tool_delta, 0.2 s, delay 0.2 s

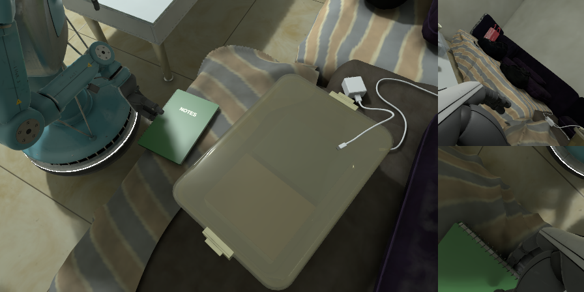R -211 706 458, 86 14 -50, -13 99 7, 29, tips 15 24 124, 21 69 125, 4 67 125. L -356 575 801, 65 13 -75, -76 -2 -66, 96, tips 15 12 123, 21 -106 124, 4 -106 125. Camera 714, -5 89 45, 100 6 0

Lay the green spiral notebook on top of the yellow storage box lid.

R500495507504500500493t500506500i500494500m500503500 L500500500
